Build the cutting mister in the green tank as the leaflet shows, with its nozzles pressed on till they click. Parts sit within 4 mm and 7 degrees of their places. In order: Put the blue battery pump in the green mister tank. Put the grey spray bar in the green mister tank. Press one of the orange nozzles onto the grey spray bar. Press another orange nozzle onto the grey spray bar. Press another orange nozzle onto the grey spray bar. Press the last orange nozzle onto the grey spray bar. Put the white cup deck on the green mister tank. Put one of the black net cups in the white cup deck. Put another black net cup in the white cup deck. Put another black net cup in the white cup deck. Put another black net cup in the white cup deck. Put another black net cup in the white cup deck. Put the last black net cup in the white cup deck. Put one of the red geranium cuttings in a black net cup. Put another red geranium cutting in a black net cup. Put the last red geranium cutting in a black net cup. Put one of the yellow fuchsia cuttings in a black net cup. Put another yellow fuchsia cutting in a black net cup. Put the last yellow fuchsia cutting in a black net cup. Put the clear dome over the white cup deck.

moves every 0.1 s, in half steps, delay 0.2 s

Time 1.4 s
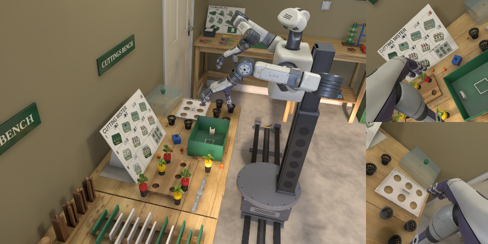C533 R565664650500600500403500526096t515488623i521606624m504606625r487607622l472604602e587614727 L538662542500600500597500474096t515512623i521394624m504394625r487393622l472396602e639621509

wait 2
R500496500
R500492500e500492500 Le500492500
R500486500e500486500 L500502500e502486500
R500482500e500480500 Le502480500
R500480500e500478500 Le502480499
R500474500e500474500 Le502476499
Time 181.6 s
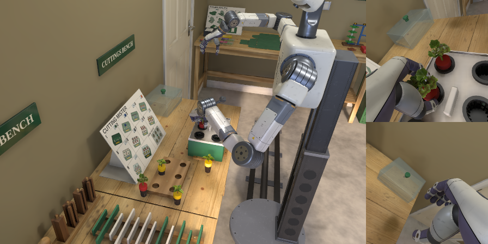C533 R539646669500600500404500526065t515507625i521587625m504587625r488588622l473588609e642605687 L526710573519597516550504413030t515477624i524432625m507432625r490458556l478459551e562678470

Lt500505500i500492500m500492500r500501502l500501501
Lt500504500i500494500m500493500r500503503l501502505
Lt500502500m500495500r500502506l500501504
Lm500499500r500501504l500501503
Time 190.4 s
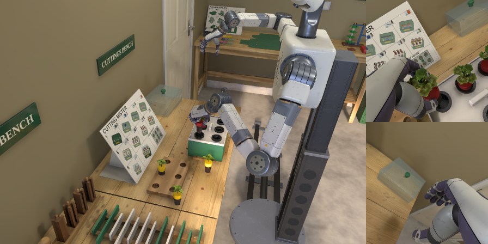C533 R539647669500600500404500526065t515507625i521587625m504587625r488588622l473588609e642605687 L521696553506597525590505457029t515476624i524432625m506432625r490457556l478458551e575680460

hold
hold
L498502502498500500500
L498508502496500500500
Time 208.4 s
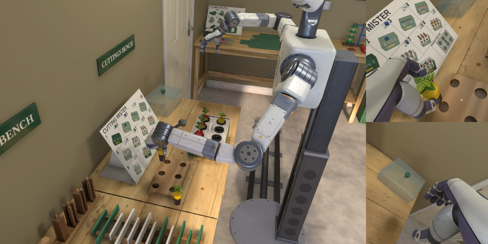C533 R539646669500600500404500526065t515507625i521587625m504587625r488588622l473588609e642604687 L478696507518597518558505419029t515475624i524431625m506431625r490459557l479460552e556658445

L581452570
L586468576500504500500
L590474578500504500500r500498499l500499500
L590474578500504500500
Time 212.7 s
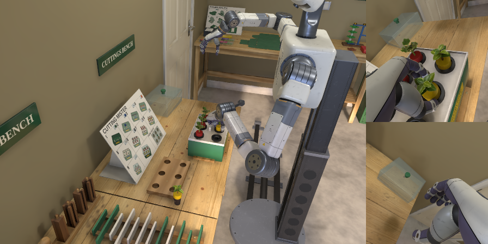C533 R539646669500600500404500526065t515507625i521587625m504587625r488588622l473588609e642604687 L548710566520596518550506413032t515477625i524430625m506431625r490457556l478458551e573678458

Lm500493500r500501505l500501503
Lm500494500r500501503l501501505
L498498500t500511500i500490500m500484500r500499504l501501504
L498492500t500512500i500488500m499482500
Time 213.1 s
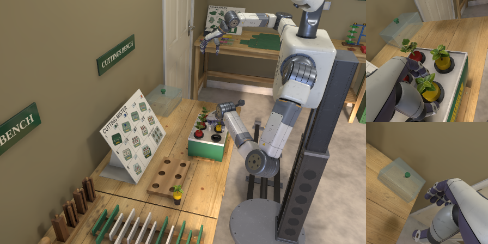C533 R539646669500600500404500526065t515507625i521587625m504587625r488588622l473588609e642604687 L548709566520596518549506413043t515482624i524425625m506424625r490459560l478460555e573678458

L498484502m499483500r500500503
L496482502m499487500l500500501
L496478502r500500502
L498474500m499494500r500501501
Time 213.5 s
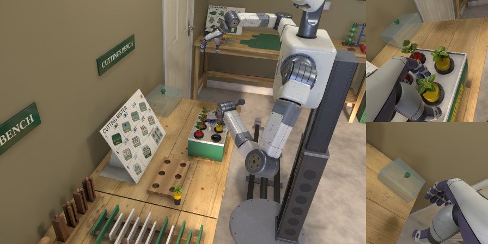C533 R539646669500600500404500526065t515507625i521587625m504587625r488588622l473588609e642604687 L548708566520596517549505413066t515493625i524413625m507411625r490459564l479461559e572678459

L500464500m500503500r500501501
L500448500m500508501
L498430494m500508501
L492416482m500505500e470486503
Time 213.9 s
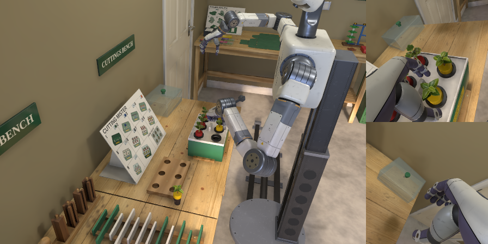C533 R539646669500600500404500526065t515507625i521587625m504587625r488588622l473588609e642604687 L547701566520596518550506413070t515494624i524413625m506406625r490460566l478461559e570677459

L477430458t500501500i500499500m500501500
L462468425
L450504401
L446518391
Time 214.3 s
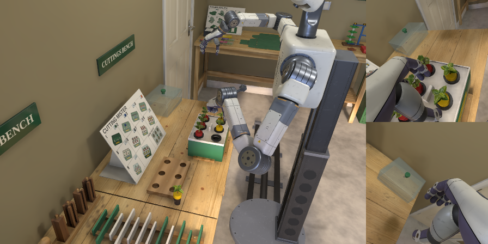C533 R539647669500600500404500526065t515507625i521587625m504587625r488588622l473588609e642605687 L544687561520596518550506413067t515494624i524412625m506412625r490460566l478461559e566672454

L446520391
L446520395
L446518395498498500500
L444518393
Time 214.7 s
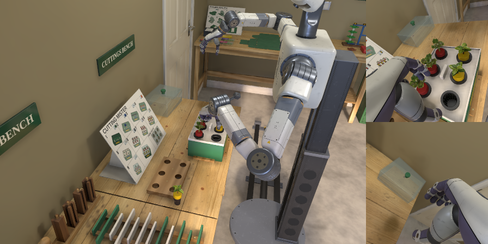C533 R539646668500600500404500526065t515507625i521587625m504587625r488588622l473588609e642605687 L534690539520596518550506413068t515494624i524412625m506411625r490460566l478461559e570659434

L446518393
L446520393
L446518393
L446518395e516464476
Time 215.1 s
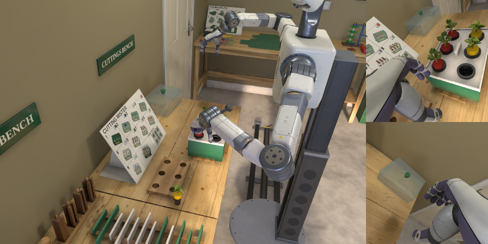C533 R539646669500600500404500526065t515507625i521587625m504587625r488588622l473588609e642605687 L523694518520596517550505414068t515494624i524412625m506411625r490460566l478461559e574644423

L444518395
L446520395500500500500
L444518393
L446518393
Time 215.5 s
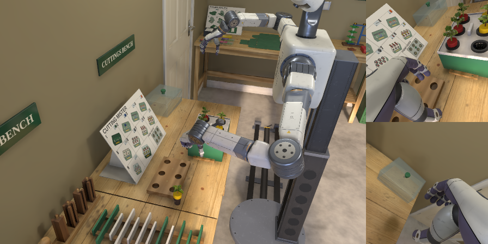C533 R539646669500600500404500526065t515507625i521587625m504587625r488588622l473588609e642604687 L513697500520596518550505414068t515494624i524412625m506411625r490460566l478461559e577639420

L446520395
L446522395
L456532413
L471544445
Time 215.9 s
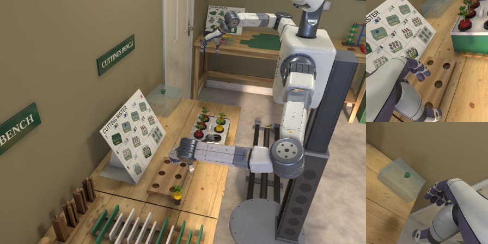C533 R539646669500600500404500526065t515507625i521587625m504587625r488588622l473588609e642604687 L501701476520596518551506414068t515495624i524412625m506411625r490460566l478461559e576641421

L489546474
L496526492
hold
hold
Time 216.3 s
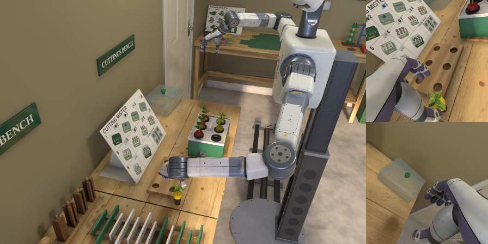C533 R539646669500600500404500526065t515507625i521587625m504587625r488588622l473588609e642604687 L495709466520596518551506414068t515495624i524412625m506411625r490460566l478461559e573646424

hold
L500522498498498500500
L500544498
L500560500
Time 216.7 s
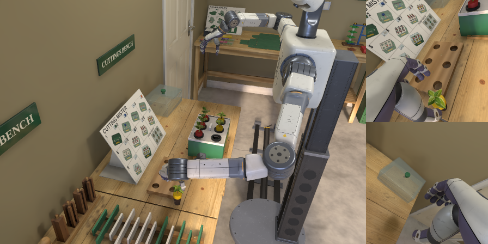C533 R539646669500600500404500526065t515507625i521587625m504587625r488588622l473588609e642604687 L495709466520596518551505414068t515495624i524412625m506411625r490460566l478461559e573646425

L500560500t500495500i500506500m500506500
L500552500t500499500i499501500m500501500
L500542498t500494500i499503500m500503499r500500499l501500499
L500532500t500491500i500510500m500510500r500500501l500500501
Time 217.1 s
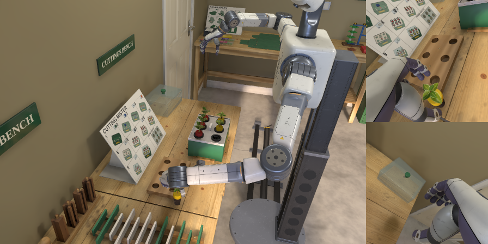C533 R539646669500600500404500526065t515507625i521587625m504587625r488588622l473588609e642604687 L495721465520596517551505414063t515492625i524415625m506414626r490460566l478461559e572653429

L500524500t500499500i500503500m500505500r500500501
L500514500t500495500i500503500m500503500r500500499l500501500
Li500505500m500505500r500500499l501500500
Li500505500m500505500r500499500
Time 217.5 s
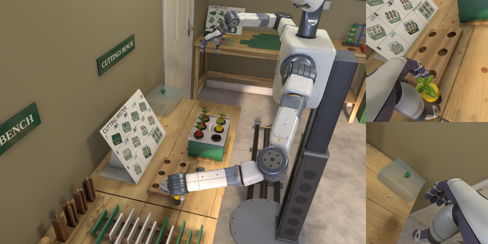C533 R539646669500600500404500526065t515507625i521587625m504587625r488588622l473588609e642604687 L495727465520596517551505414052t515487625i524420626m506421625r490460566l478461560e571655431

Lt500496500i500505500m500505500r500500501
Lt500496500i500505500m500505500
Lt500496500i500505500m500505500
Lt500496500i500506500m500505500
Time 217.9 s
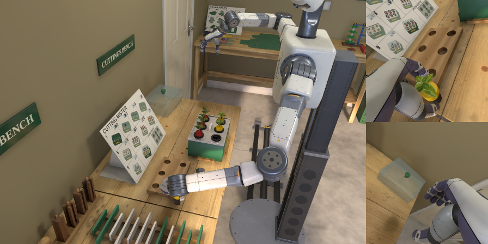C533 R539646669500600500404500526065t515507625i521587625m504587625r488588622l473588609e642604687 L495727465520597517551505414041t515482625i524426626m506426625r490460566l479461560e571655431

Lt500495500i500506500m500505500
Lt500495500i500506500m500505500
Lt500499500i500501500m500501500
Lt500493499i500503499m500502499r500500499l500500499
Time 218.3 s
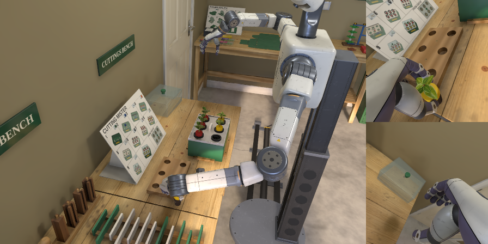C533 R539646669500600500404500526065t515507625i521587625m504587625r488588622l473588609e642604687 L495727465520597517551505414031t515478625i524433626m506432626r490460566l479461560e571655431

Lt501487497i499506498m500504498r500500497l500500497
Lt501484496i499508498m500506497
L500498500r500500497l501500497
L500480502t501484497i499509498m500508498r500500497
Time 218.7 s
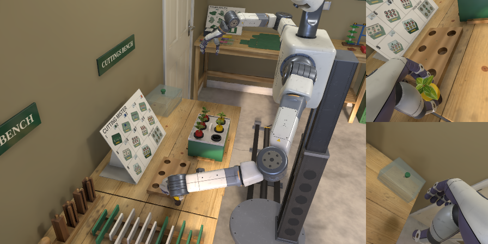C533 R539646669500600500404500526065t515507625i521587625m504587625r488588622l473588609e642604687 L495727465520597517551505414029t515477624i524433626m506433625r490460564l479461557e571655431

L500456502r500500497l500500498
L504432506r500500497l500500498e511458466
L512424518
L527434549t502484496r500499497l500499498
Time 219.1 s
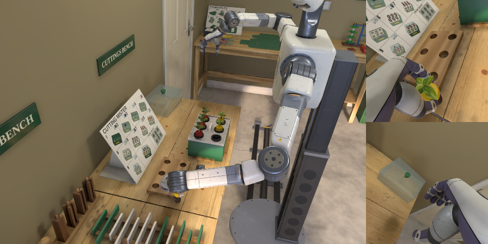C533 R539646669500600500404500526065t515507625i521587625m504587625r488588622l473588609e642604687 L495720466520597517551505414029t515477625i524434626m506433625r490460560l479461555e573651428

L544456579
L554470597
L556472599t501484496r499499499l500499498
L556474599
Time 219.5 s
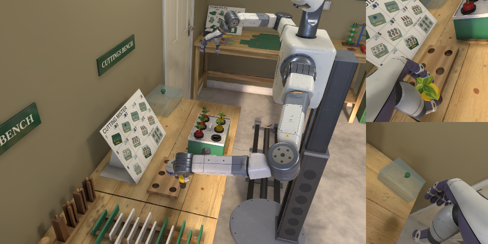C533 R539646669500600500404500526065t515507625i521587625m504587625r488588622l473588609e642604687 L503709479520597517551504414029t516477625i524434626m506433625r490459558l479460553e577644422

L556476597
L554476597r500499499
L554474597
L556474599
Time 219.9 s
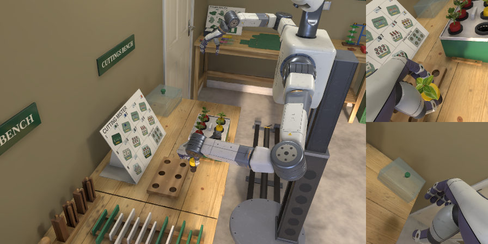C533 R539646669500600500404500526065t515507625i521587625m504587625r488588622l473588609e642604687 L514704498520597517551504414029t515477625i524434626m506433625r490458557l478459551e578642420

L556474599502502500500
L554474599
L554474599
L554474599
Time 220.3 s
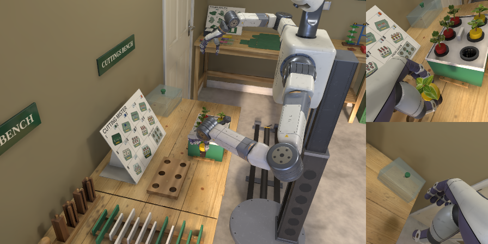C533 R539646669500600500404500526065t515507625i521587625m504587625r488588622l473588609e642604687 L526699518520597517550505414029t515477625i524434626m506433625r490458556l478459551e577648424

L556474599
L554476597
L552482593
L539506571
